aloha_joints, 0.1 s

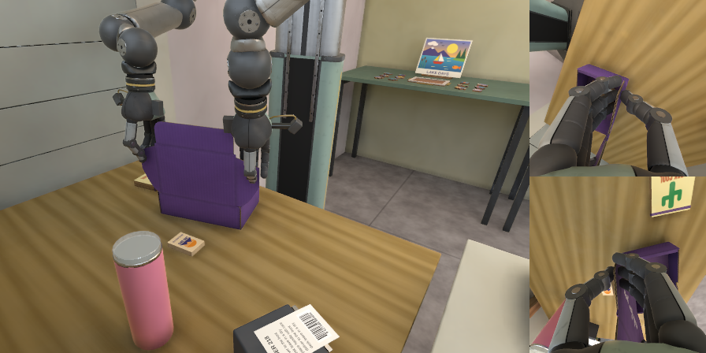R joints -1 17 -8 90 -62 -72 -100, 409 -227 154, 9 -2 -100, -98 15 -9, 0, tips 0 -10 145, 23 2 145, 0 6 147, -23 7 147. L joints 64 7 -116 68 -57 0 -12, 395 39 151, -22 -6 -97, 94 26 -23, 0, tips 0 12 145, 23 -4 146, 0 -5 147, -23 -6 147. Torso joints 863. Base. Camera 986 283 464, -84 -31 -45, -35 94 2
[1.118, 0.125, -2.024, 1.186, -1.003, -0.008, -0.203, 0.00, 0.000, 0.012, 0.145, 0.023, -0.004, 0.146, 0.000, -0.005, 0.147, -0.023, -0.006, 0.147, -0.022, 0.296, -0.139, 1.571, -1.084, -1.263, -1.747, 0.00, 0.000, -0.010, 0.145, 0.023, 0.002, 0.145, 0.000, 0.006, 0.147, -0.023, 0.007, 0.147, 0.863, 0.000, 0.000, 0.000]

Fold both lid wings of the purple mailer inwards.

[1.091, 0.162, -1.974, 1.196, -1.001, -0.004, -0.104, 0.00, 0.000, 0.002, 0.141, 0.023, 0.000, 0.145, 0.000, 0.002, 0.144, -0.023, 0.000, 0.144, -0.021, 0.209, -0.038, 1.547, -1.140, -1.350, -1.658, 0.00, 0.000, 0.001, 0.140, 0.023, 0.000, 0.145, 0.000, -0.001, 0.144, -0.023, 0.000, 0.144, 0.863, 0.000, 0.000, 0.000]
